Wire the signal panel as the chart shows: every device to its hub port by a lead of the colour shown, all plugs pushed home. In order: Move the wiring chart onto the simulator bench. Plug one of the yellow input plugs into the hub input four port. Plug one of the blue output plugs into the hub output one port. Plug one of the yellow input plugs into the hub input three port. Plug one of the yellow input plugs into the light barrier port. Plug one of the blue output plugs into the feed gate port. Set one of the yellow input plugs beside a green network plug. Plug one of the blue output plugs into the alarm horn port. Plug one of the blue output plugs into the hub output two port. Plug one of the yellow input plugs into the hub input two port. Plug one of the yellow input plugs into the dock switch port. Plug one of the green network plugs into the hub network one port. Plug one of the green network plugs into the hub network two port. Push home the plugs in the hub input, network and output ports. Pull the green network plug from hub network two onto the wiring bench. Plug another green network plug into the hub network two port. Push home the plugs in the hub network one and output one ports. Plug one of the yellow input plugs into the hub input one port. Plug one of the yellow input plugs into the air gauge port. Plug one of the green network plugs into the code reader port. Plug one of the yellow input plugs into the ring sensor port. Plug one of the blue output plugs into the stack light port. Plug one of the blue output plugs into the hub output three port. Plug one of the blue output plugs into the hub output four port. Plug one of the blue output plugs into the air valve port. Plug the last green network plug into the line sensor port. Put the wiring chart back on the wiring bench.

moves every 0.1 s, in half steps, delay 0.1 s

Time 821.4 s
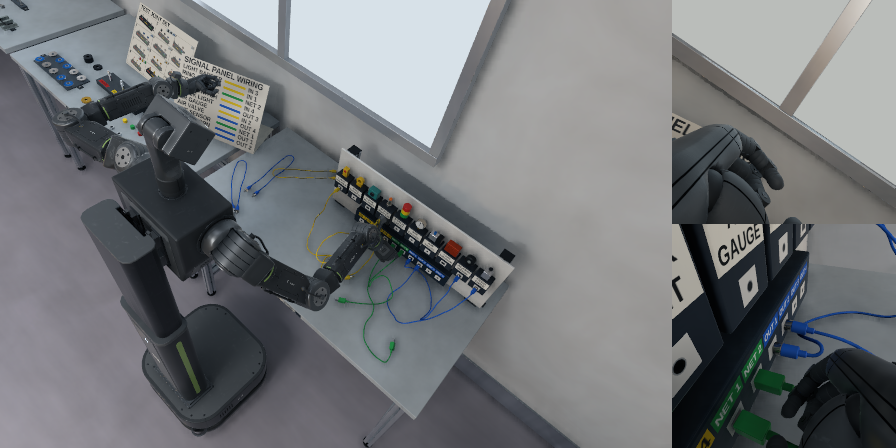C552 R589829475524578558573525436008t514525590i515554592m505537562r492534556l482533550e515791405 L426750582596526487487500401014t514479590i514442591m505463562r491467556l482467550e326747514

R498524507
R497526508
R497520506
hold
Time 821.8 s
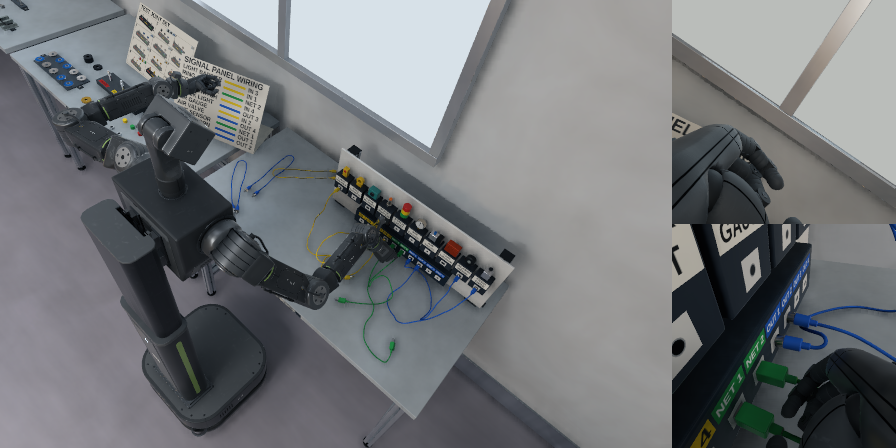C552 R589832477524578558573525436008t514525590i515554592m505537562r492534556l482533550e514791407 L426750582596526487487500401014t514479590i514442591m505463562r491467556l482467550e326747514

hold
Rt500503500i500497500
Rt500505500i500495500
hold
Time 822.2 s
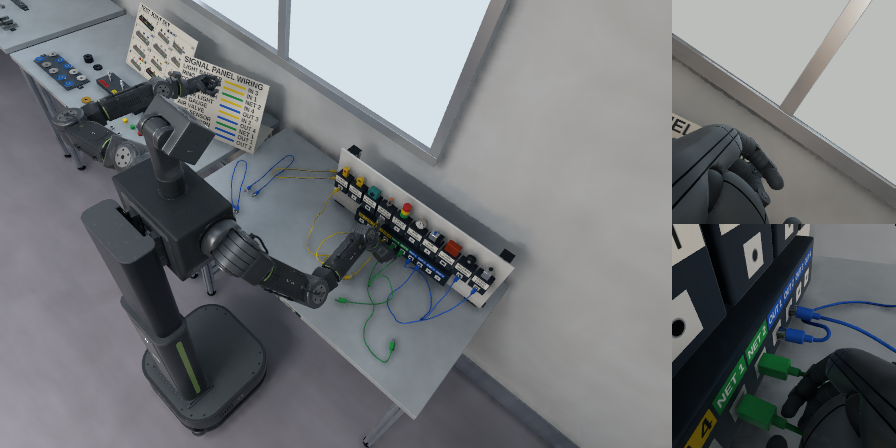C552 R589834477524578558573525436007t514525590i515553592m505537562r492534556l482533550e514791407 L426750582596526487487500401014t514479590i514442591m505463562r491467556l482467550e326747514

Ri500495500
Ri500500499
Rt500502500i500501499
Rt500503500
